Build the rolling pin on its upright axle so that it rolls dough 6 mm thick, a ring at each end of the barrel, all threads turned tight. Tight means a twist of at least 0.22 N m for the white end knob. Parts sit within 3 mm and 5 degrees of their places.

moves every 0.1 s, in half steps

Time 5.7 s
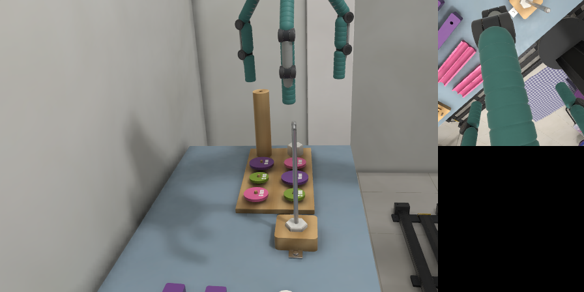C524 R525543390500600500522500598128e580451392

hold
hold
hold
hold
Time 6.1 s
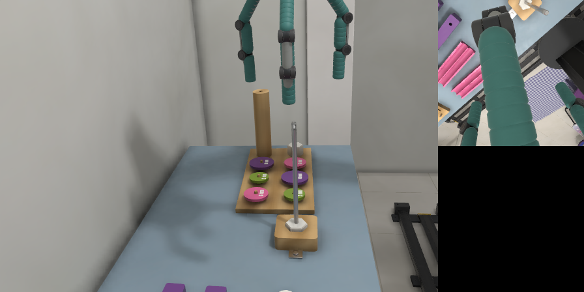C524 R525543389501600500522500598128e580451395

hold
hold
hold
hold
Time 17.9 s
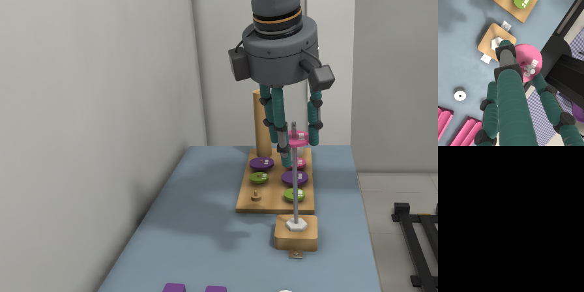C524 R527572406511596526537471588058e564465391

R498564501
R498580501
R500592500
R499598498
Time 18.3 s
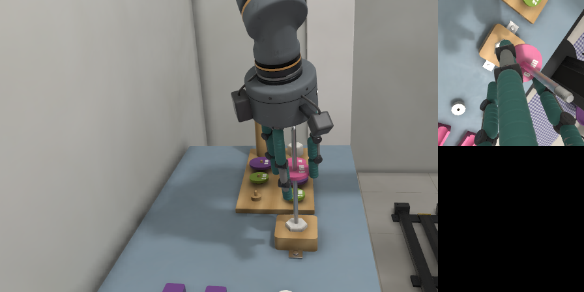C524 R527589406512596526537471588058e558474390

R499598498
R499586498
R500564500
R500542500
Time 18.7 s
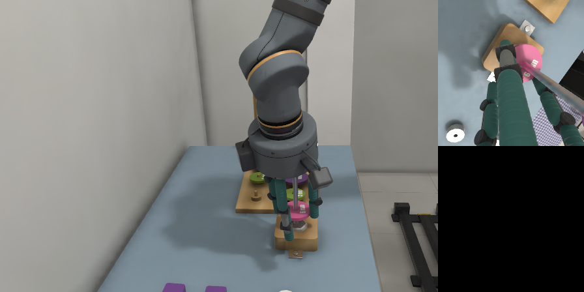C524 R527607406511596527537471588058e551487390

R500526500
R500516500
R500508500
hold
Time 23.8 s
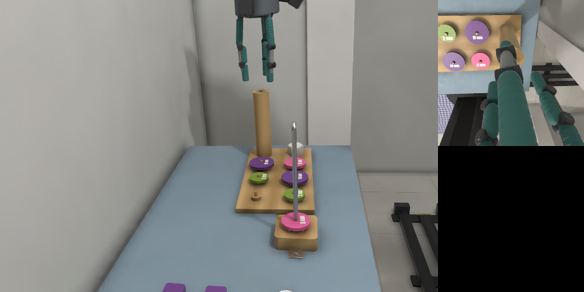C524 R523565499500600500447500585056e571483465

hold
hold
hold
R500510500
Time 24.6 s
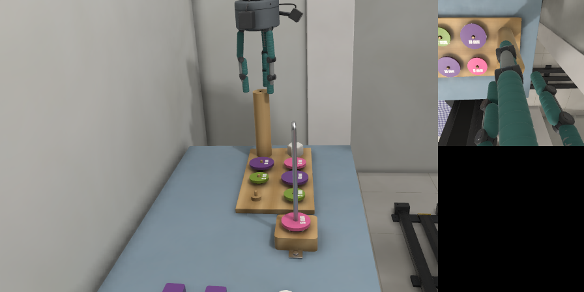C524 R523574500500600500446500584056e570486466

R497570500
R499552498
R499532498
R500514500
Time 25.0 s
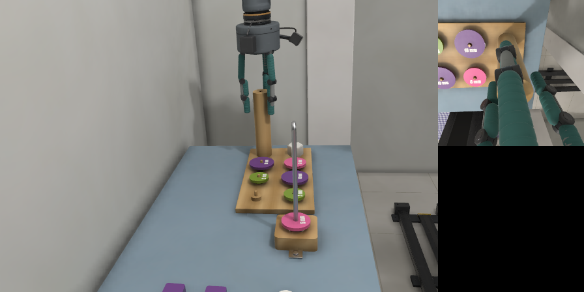C524 R523586499500600500446500584056e568491467

hold
hold
R500500500
R500500500500502500473
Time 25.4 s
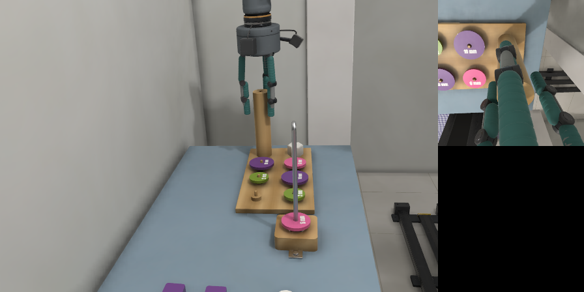C524 R523586499500600500446500584056e568491467

hold
R500500500500500500500
hold
hold
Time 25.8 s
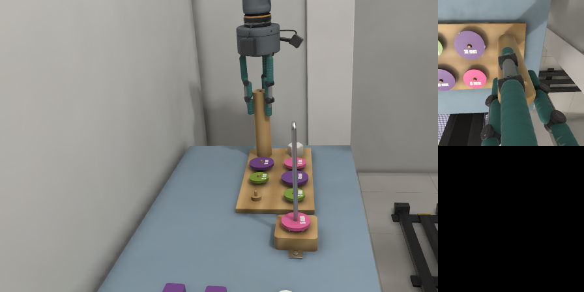C524 R523586499500600500446500584038e568491467

hold
hold
hold
R500498500
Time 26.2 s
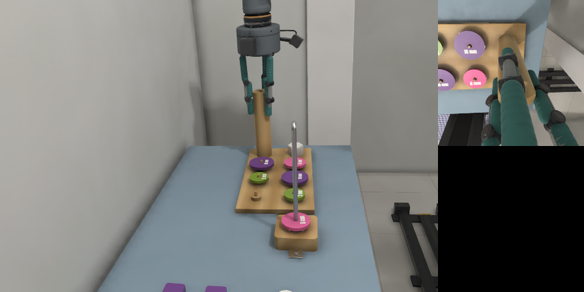C524 R523586499500600500446500584038e568491467

R500488500
R500474500
R500448497500496500500
R500430493500492500500
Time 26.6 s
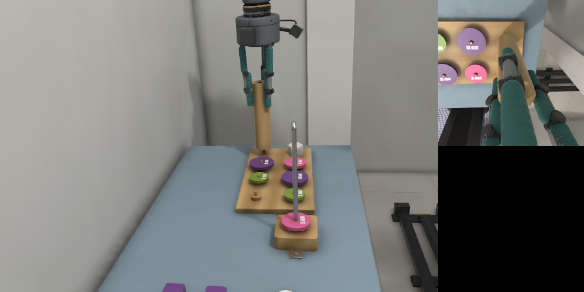C524 R523578499499600500445500583038e569488466

R501426472499488498500
R502434446499482498500
R500442420497478500500
R502446406497478500500
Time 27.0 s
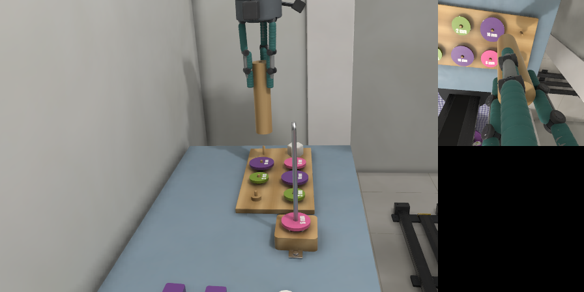C524 R523565487499600499434500575038e571475459

R504446402499478498500
R503446400497478500500
R501448402497478500500
R503448400496476498500
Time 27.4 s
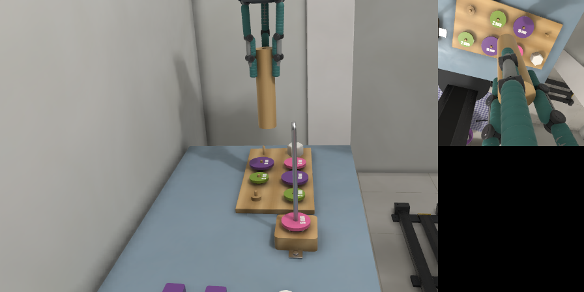C524 R524553466499600498423500563038e575462445

R504446402498476497500
R501446402497478500500
R500446400497478500500
R503448403497478500500
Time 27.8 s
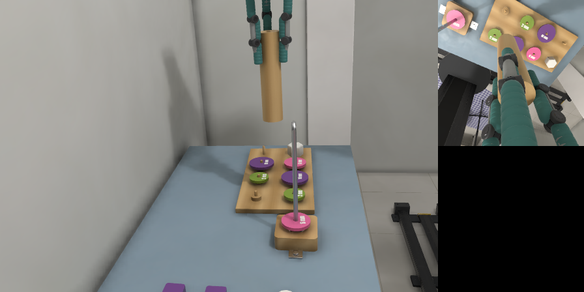C524 R524542445499600497413501549038e579455433

R503448400497476500500
R504448405497478500500
R501452412499480498500
R501458424499482498500
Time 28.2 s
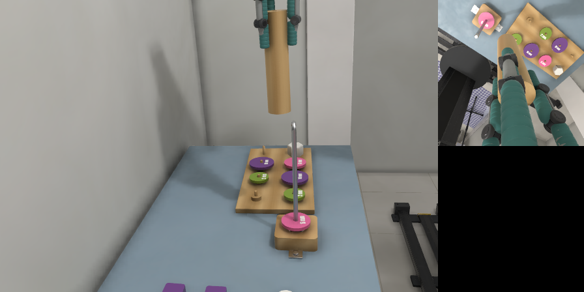C524 R525531425500600496406501535038e583450422

R501470444497486500500
R500482467497492500500
R500492487
R500498497
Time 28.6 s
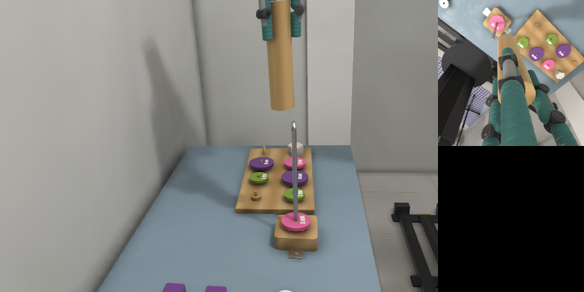C524 R525528419501600495405502530038e583450419

hold
hold
R504498492
R508500481
R514502469
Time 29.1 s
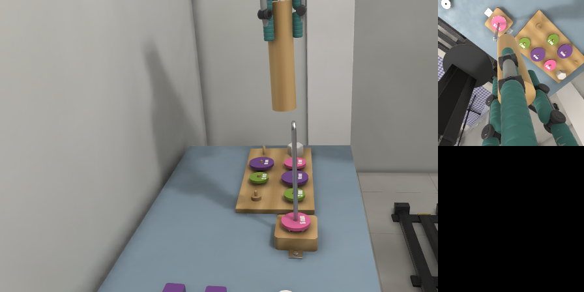C524 R526528417500600494405502530038e584449418

R516504465
R514510475
R506514488
R500516497
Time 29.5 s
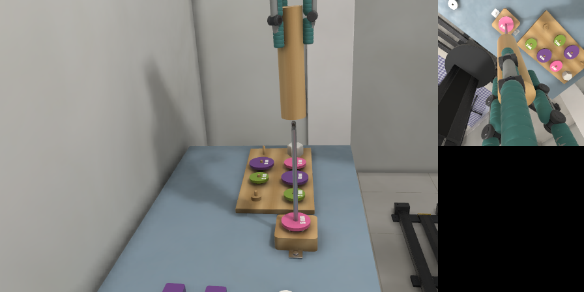C524 R528530412500600495405502530038e586448415

R498516501
R500514503
R501510504
R500504503
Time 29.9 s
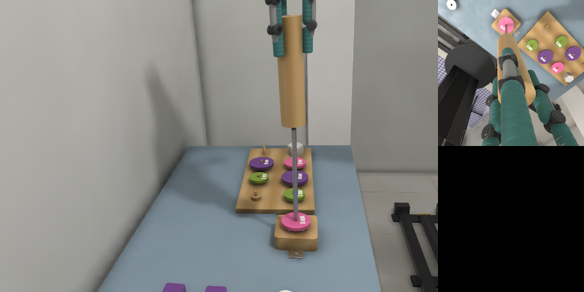C524 R528533413501600495405502530038e585448415

hold
hold
R502506499
R502514499
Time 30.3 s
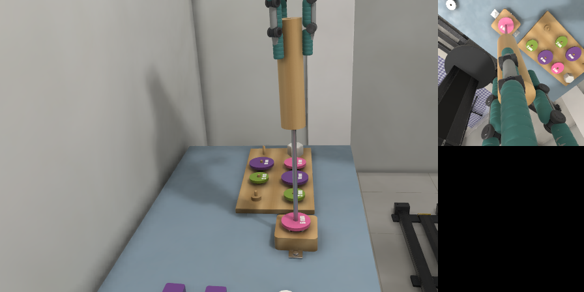C524 R528534413501600495405502530038e585448415

R500520497503500500500
R501520494504500502500
R503520490507498502500
R504522489508500504500
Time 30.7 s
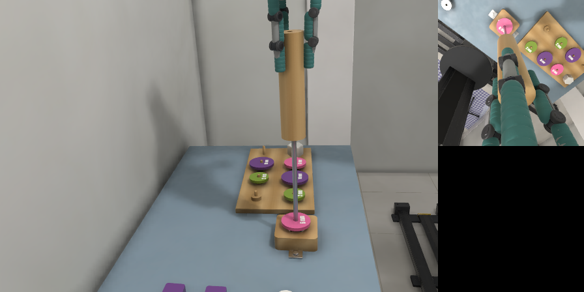C524 R528539411499600498405500530038e585448414

R502530493
R500542497503500500500
R498564501
R500582500
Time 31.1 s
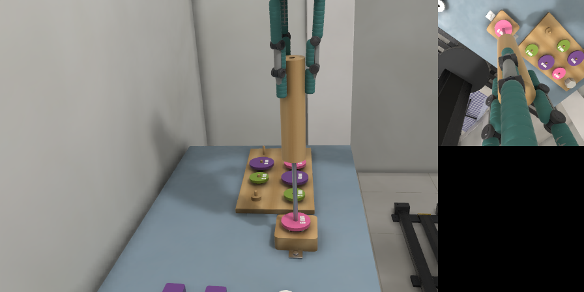C524 R528551411499600501405499530038e583450412

R500594500
R500596500
R501592502
R500578500
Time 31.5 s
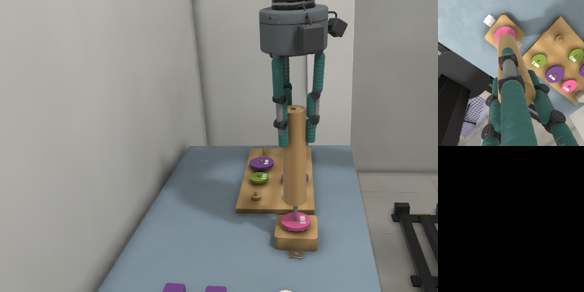C524 R528571411499600501405499530038e574456412

R500556500
R500536500
R500522500
R500514500
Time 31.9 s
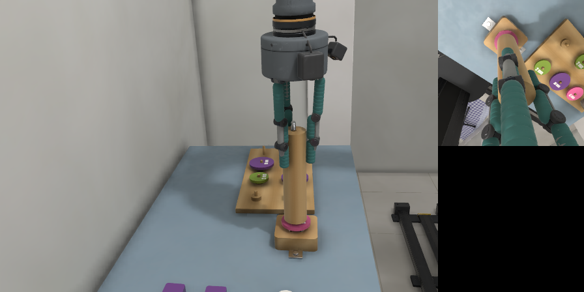C524 R529579411499600501405499530038e569460412

hold
hold
hold
R500500500500500500523
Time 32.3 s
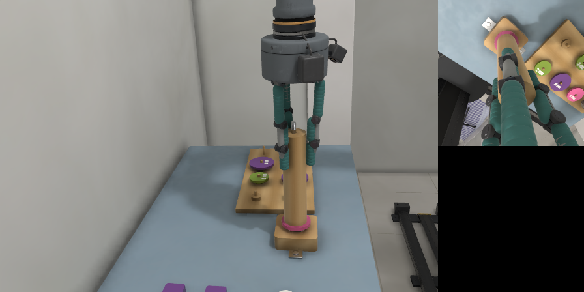C524 R529579411499600501405499530038e568461412

hold
hold
hold
hold
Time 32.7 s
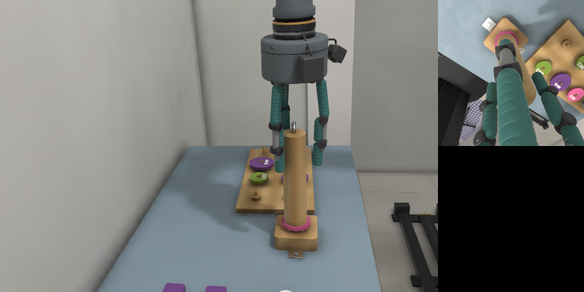C524 R528579411499600501405499530061e568461412

hold
R500494500
R500482500
R500462500
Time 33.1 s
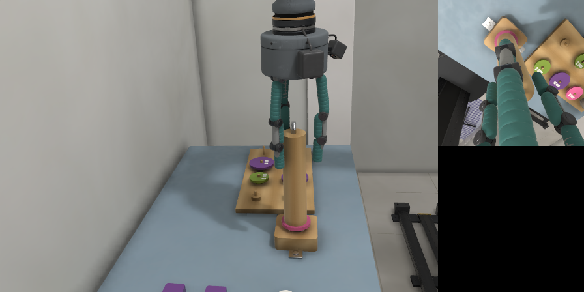C524 R528576411499600501405499530061e569460412

R501436502
R500414500e542464496
R500402500499498498500e546464495
R501398502499496498500
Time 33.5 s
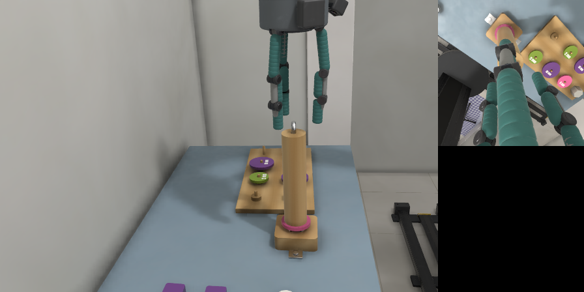C524 R528558411498600500404498529061e578453411

R503400510500496497500
R506418528500496497500
R508446547502494499500
R510480567
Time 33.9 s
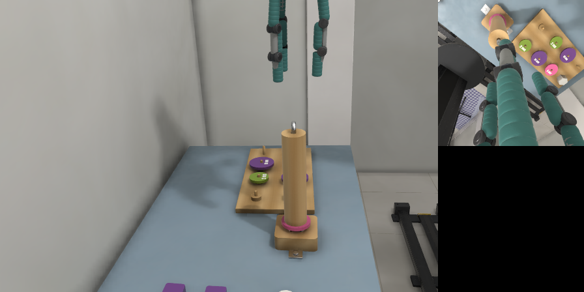C524 R530542418498600500403498525061e586448414

R513514585499496498500
R515534596499496498500
R517544600500496497500
R516546598502496499500
